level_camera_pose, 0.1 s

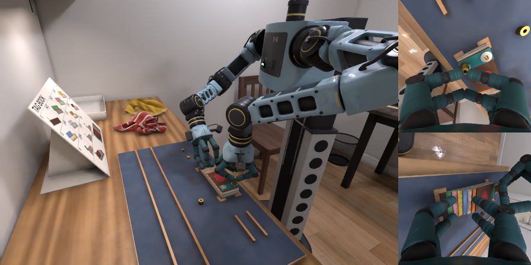R 43 395 589, 30 71 -63, 30 -70 -65, 28, tips 19 -22 131, 19 22 131, -19 22 131, -19 -24 131. L 116 389 505, 2 99 12, -100 1 9, 3, tips 19 11 109, 19 -9 109, -19 -5 107, -19 5 107. Base. Camera 440, 1 43 90, 100 -2 0
R511599397530571437530430435028t500500500i500500500m500500500r500500500 L529597376502599512400501509003t500500500i500500500m500500500r500500500 B500500500

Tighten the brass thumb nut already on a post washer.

R511600396530571436530429436031t499497500r500497500 L532598375509599509426500568000t500492494i500511491m500508494r500493494
